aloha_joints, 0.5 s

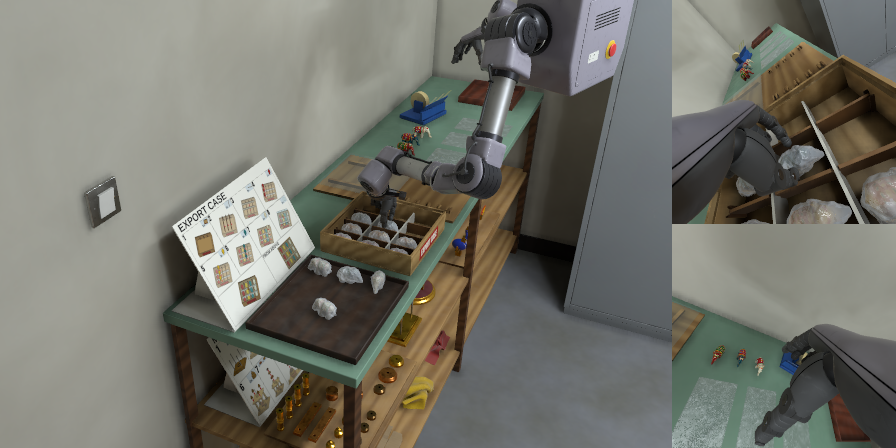R joints -47 140 122 8 -28 133, 507 -299 345, 0 0 -100, 100 0 0, 96, tips 15 -12 123, 26 105 124, 5 106 125, -16 106 122, -40 102 103. L joints -19 31 104 65 -63 -67, 315 327 51, 2 -2 -100, -45 89 -2, 18, tips 15 -24 124, 22 -69 125, 5 -45 62, -12 -43 56, -28 -40 51. Torso joints 670. Base. Camera -829 1655 1081, 61 -60 -51, -70 -72 0
[-0.333, 0.546, 1.809, 1.127, -1.103, -1.176, 0.19, 0.015, -0.024, 0.124, 0.022, -0.069, 0.125, 0.005, -0.045, 0.062, -0.012, -0.043, 0.056, -0.028, -0.040, 0.051, -0.827, 2.444, 2.123, 0.136, -0.481, 2.326, 1.00, 0.015, -0.012, 0.123, 0.026, 0.105, 0.124, 0.005, 0.106, 0.125, -0.016, 0.106, 0.122, -0.040, 0.102, 0.103, 0.670, 0.000, 0.000, 0.000]

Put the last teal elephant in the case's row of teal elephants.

[-0.532, 0.951, 1.875, 1.508, -0.817, -1.156, 0.26, 0.015, -0.019, 0.124, 0.022, -0.073, 0.125, 0.005, -0.044, 0.072, -0.012, -0.041, 0.064, -0.027, -0.038, 0.058, -0.827, 2.444, 2.122, 0.137, -0.480, 2.324, 1.00, 0.015, -0.012, 0.123, 0.026, 0.105, 0.124, 0.005, 0.106, 0.125, -0.016, 0.106, 0.122, -0.040, 0.102, 0.103, 0.670, 0.000, 0.000, 0.000]
